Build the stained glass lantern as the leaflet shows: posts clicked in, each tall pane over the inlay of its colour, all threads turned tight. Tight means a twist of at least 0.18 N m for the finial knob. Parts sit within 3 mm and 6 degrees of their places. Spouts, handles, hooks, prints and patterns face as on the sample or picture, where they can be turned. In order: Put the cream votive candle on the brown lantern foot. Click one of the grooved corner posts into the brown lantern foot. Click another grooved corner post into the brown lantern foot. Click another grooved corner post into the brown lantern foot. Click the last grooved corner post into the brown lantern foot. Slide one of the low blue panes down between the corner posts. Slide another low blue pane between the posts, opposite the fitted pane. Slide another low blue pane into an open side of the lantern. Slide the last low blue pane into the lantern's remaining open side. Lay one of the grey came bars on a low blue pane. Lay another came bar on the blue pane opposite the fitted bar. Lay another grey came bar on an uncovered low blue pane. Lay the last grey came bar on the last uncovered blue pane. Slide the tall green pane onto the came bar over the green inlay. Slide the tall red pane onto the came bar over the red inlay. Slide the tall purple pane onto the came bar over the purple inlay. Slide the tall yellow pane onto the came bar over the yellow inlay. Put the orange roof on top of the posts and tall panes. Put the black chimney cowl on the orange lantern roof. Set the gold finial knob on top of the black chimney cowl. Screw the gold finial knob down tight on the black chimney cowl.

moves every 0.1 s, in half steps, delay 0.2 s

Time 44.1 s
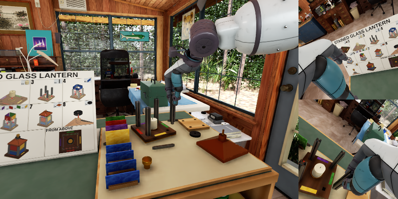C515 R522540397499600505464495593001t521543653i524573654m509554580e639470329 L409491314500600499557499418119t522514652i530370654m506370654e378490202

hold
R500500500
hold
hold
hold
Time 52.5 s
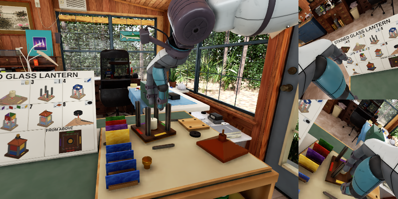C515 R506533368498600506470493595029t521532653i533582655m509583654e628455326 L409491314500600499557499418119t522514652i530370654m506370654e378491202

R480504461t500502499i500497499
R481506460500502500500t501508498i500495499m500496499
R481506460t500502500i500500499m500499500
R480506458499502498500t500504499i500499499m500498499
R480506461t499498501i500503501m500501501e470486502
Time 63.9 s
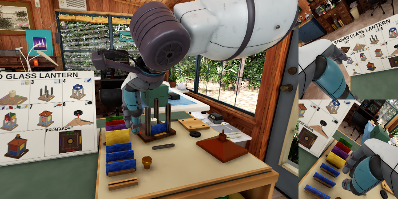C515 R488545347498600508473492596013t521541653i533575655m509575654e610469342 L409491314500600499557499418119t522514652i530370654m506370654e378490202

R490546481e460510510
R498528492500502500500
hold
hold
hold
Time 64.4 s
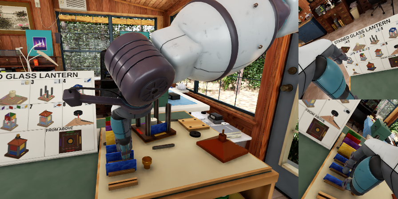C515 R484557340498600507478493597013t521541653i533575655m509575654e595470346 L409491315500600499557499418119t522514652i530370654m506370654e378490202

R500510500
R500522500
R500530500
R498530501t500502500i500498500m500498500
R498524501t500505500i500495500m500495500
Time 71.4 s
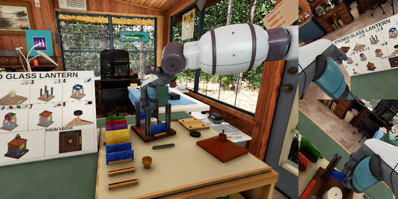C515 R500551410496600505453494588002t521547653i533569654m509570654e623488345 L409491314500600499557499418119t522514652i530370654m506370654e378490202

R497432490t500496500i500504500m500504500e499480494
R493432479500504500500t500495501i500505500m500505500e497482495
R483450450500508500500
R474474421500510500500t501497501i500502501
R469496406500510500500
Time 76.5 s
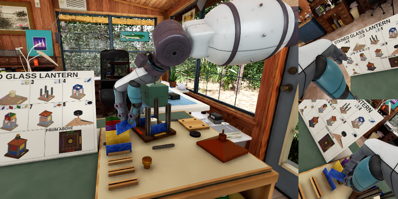C515 R484544364495600504421493561000t522549653i534566655m509568654e623480342 L409491314500600499557499418119t522514652i530370654m506370654e378491202

R509482534500464500500
R509482534500464500500
R510484536500464500500
R508484537498464501500
R508484537498466501500
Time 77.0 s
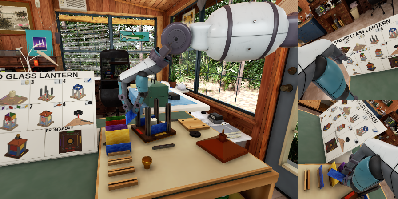C515 R486538373493600502405493532000t522549653i534566655m509568654e626484342 L409491314500600499557499418119t522514652i530370654m506370654e378491202

R507484535500466500500
R509484534500464500500
R507484535500464500500
R507484535500464500500
R507484535500464500500e460516519
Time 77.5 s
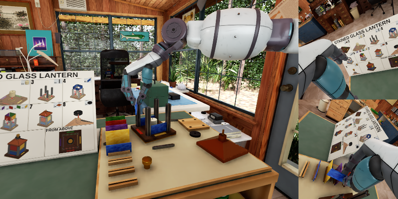C515 R489534382493600499400493499000t522549653i534566655m509568654e623489345 L409491314500600499557499418119t522514652i530370654m506370654e378491202

R507484535500464500500
R507486535500466500500
R507492530500470500500
R506504524501476497500
R502510517501486497500
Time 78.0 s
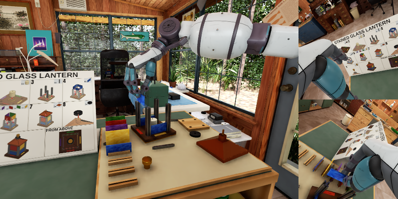C515 R491529392492600496406491466000t522549653i534566655m509568654e612493350 L409491315500600499557499418119t522514652i530370654m506370654e378491202

R502506508
hold
hold
hold
R500504500500502500500
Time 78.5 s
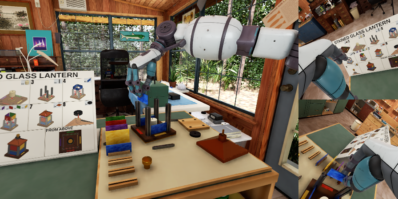C515 R492530396493600496411492455000t522549653i534566655m509568654e607494351 L409491315500600499557499418119t522514652i530370654m506370654e378491202

R501508502497506499500
R502508504
R501506502
R497508499
R496512497
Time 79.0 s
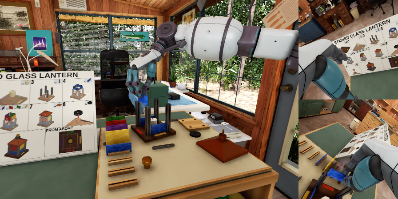C515 R492531396494600495410492457000t522549653i534566655m509568654e608494351 L409491314500600499557499418119t522514652i530370654m506370654e378491202

R497512499
R501510502
R503506501
hold
R500500500
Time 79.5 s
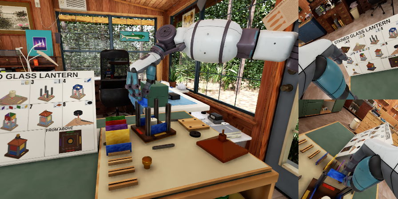C515 R492534396494600495410492457000t522549653i534566655m509568654e608495351 L409491314500600499557499418119t522514652i530370654m506370654e378491202

hold
R500504500
R500520500t503517494m499493497
R500540500
R500552500
R500558500
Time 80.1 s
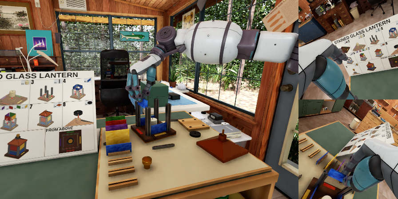C515 R492535396494600495410492457000t522549653i534566655m509568654e608496351 L409491314500600499557499418119t522514652i530370654m506370654e378491202

R500558500502500499500
R500558500
R499554498
R499548498
R500538500501500497500
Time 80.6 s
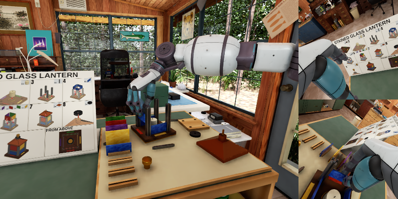C515 R492552396494600496410493457000t522549653i534566655m509568654e609501352 L409491314500600499557499418119t522514652i530370654m506370654e378491202

R500526500t502513496i498493498m500495498
R500512500t501504499i499497499m500498499
R500504500t500499500i500500499m500501500
Ri500501500
Ri500501500m500501500
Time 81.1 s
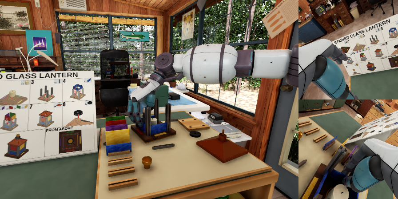C515 R492560396495600496410494457000t522548653i534566655m509568654e609504353 L409491314500600499557499418119t522514652i530370654m506370654e378491202

Rt500499500i500501500m500501500
Rt500498500i500502500m500502500
hold
hold
hold
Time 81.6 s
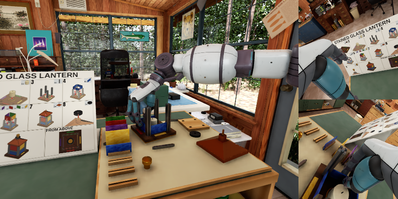C515 R492560396495600496410494457003t521546653i534568655m509570654e609504353 L409491314500600499557499418119t522514652i530370654m506370654e378491202

hold
hold
R500478500
R500454500e500492500
R500434500i500502500e499484498 Le501496497
R500430500
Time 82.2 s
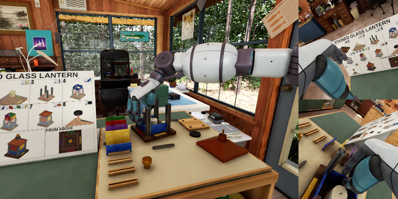C515 R492557396495600496410494458005t521545653i534569655m509571655e609503352 L409491315500600499557499418119t522514652i530370654m506370654e378491202

R499428498
R497428499t500499500i500502500m500501500
R500436496500504500500t500496500i500504500m500504500
R497442490500512500500
R494466480499522503500
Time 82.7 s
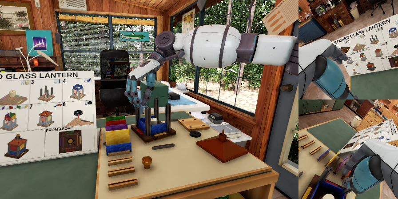C515 R492539395495600496410494458007t521544653i534572655m509572654e608497352 L409491314500600499557499418119t522514652i530370654m506370654e378490201

R490490472499532503500
R490506467499536503500
R490508467500538504500t500502500i500497500m500498500
R490510467500538504500m500499500
R490508467500536504500t501507498i499495498m500496498
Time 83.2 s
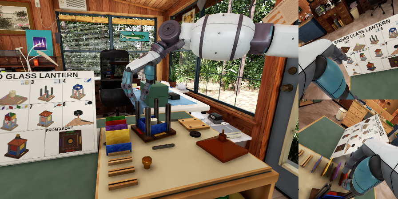C515 R489533389493600497402493482013t521541653i534575655m509575655e615492348 L409491314500600499557499418119t522514652i530370654m506370654e378490201

R490510467501536506500t500502500i500498499m500498500
R490510467501536506500t500504499i499497499m500498499e533492485
R490510467500536504500t501508498i499495499m500496499
R488510468500536504500t501512496i499494498m499495497
R488510468502538504500t501506498i500498499m500498499
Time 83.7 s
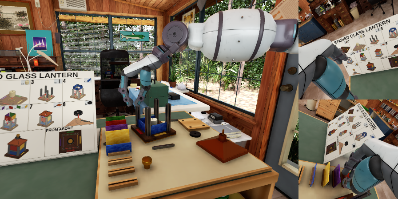C515 R486536380489599500402489517004t522546652i533570654m509572654e625488344 L409491314500600499557499418119t522514652i530370654m506370654e378490201

R488510468502538504500t499495501i501505501m500503501
R488510468502536504500t499489503i501508502m501507503
R489514470502536504500t499489503m500506502e490484498
R489516470504538503500
R490518472504538503500
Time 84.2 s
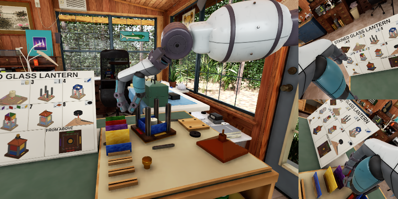C515 R483539372487599506414485549006t521546652i534573654m509573654e626481341 L409491314500600499557499418119t522514652i530370654m506370654e378490201

R488518472504536503500
R489524474503536501500
R490526476503538501500
R492528480503538501500
R493530481503538501500e442490514
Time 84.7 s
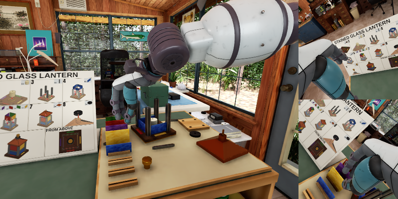C515 R480544365488598512434483573013t521541653i534575655m509575654e619476342 L409491314500600499557499418119t522514652i530370654m506370654e378490201

R493532483503536501500
R495532487504536500500
R495532491504534500500
R497530495502528499500
R498528496502520499500
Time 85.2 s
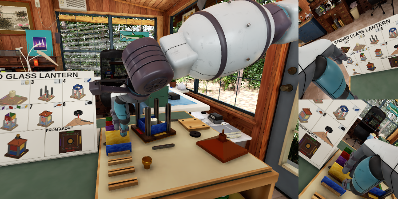C515 R479552361492598520466479592013t521541653i534575655m509575654e603473346 L409491314500600499557499418119t522514652i530370654m506370654e378490201

R499516498502512499500
hold
hold
R500510500
R500522500
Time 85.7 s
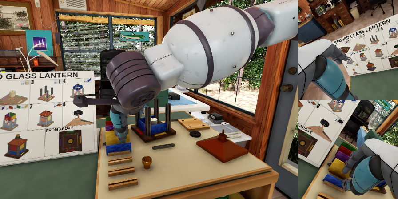C515 R478557360495598522479478595013t521541653i534575655m509575654e594473347 L409491315500600499557499418119t522514652i530370654m506370654e378490201

R501530502
R501530502t500503500i500498500m500499500
R500526500t500506500i500494500m500495500
R499518498
R500510500t500505500i500494500m500495500
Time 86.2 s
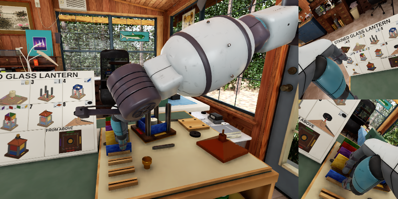C515 R478562361495598521478478595013t521541653i534575655m509575654e592475348 L409491315500600499557499418119t522514652i530370654m506370654e378490201

Rt500505500i500494500m500495500
Rt500505500m500495500
Rt500503499i499497499m500499499
Rt501510496i498495497m500497497
Rt502516493i498492496m499494496
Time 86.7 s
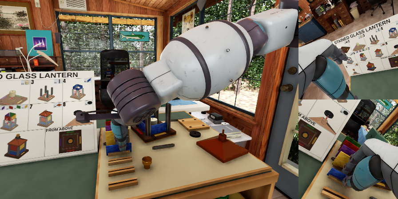C515 R478565360495598521478478595000t521547654i534567656m509568655e592476349 L409491314500600499557499418119t522514652i530370654m506370654e378490201

R500496500t502518493i498491496m499493496
R500480500m499493497
R500460500500502500500e508488494
R500444500499510498500
R502436504497520499500
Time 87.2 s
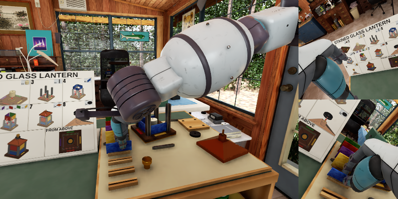C515 R478564360495598521478478595000t521549653i534567655m509568654e592475348 L409491315500600499557499418119t522514652i530370654m506370654e378490201

R504434507497530499500
R507436510497534499500
R511438517499534498500
R517440525499536498500e486476490
R523444531497536499500
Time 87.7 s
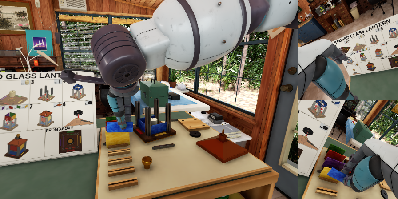C515 R480547362499598520498480598000t521549653i534566654m509568654e589467345 L409491314500600499557499418119t522514652i530370654m506370654e378490201

R529452534497536499500
R532458540500534500500
R534466543500534500500
R538474548497536499500
R541480548497536499500
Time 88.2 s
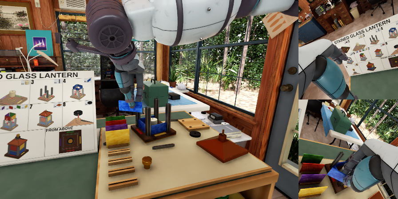C515 R488532371505598517533482593000t521549653i534566654m509568654e588462342 L409491314500600499557499418119t522514652i530370654m506370654e378490201

R542486550498534501500e506506503
R542488550500534500500e503510505
R543490552500534500500e500508504
R540490551500534500500e497506504
R542492550498534501500e497506504
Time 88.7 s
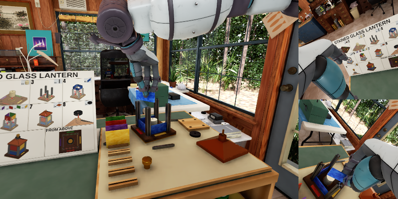C515 R498527383509599512559485579000t521549653i534566654m509568654e589462342 L409491314500600499557499418119t522514652i530370654m506370654e378490201

R542496550498534501500e498510505
R541502548500534500500e495504503
R537510546500532500500e487488496
R528520533500524500500e487492498
R516526518500516500500
